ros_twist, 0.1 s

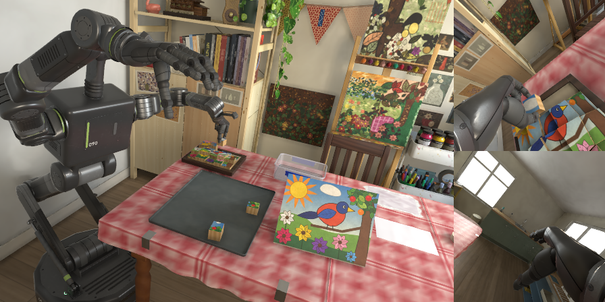R 748 -242 551, 63 8 -77, 76 15 63, 96, tips 15 -12 123, 21 106 124, 4 106 125, -13 107 122, -28 104 102. L 275 573 99, 0 0 -100, 20 -98 0, 21, tips 15 -22 125, 15 -70 125, 7 -45 63, -10 -43 56, -22 -42 51. Base. Camera 1106 -657 702, -49 77 -41, 80 58 12

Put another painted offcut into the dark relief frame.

right_twist: {linear: {x: 0.003, y: -0.002, z: -0.002}, angular: {x: 0.00, y: 0.00, z: 0.00}}
right_gripper: {position: 0.096}
right_thumb: {thumb_x: 0.000, thumb_y: 0.000, thumb_z: 0.000}
right_index: {index_x: 0.000, index_y: 0.000, index_z: 0.000}
right_middle: {middle_x: 0.000, middle_y: 0.000, middle_z: 0.000}
right_ring: {ring_x: 0.000, ring_y: 0.000, ring_z: 0.000}
right_little: {little_x: 0.000, little_y: 0.000, little_z: 0.000}
left_twist: {linear: {x: -0.013, y: 0.007, z: -0.027}, angular: {x: -0.03, y: 0.04, z: 0.12}}
left_gripper: {position: 0.006}
left_thumb: {thumb_x: 0.000, thumb_y: 0.000, thumb_z: 0.000}
left_index: {index_x: 0.000, index_y: 0.000, index_z: 0.000}
left_middle: {middle_x: 0.000, middle_y: 0.000, middle_z: 0.000}
left_ring: {ring_x: 0.000, ring_y: 0.000, ring_z: 0.000}
left_little: {little_x: 0.000, little_y: 0.000, little_z: 0.000}
cmd_vel: {linear: {x: 0.000, y: 0.000}, angular: {z: 0.00}}
